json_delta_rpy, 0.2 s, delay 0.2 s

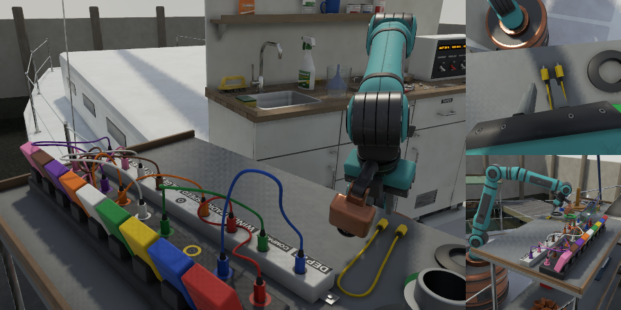R 669 85 69, -46 7 -89, 17 99 -1, 28. Camera 1389 132 436, -83 -42 -37, -46 89 0

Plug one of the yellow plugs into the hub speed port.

{}
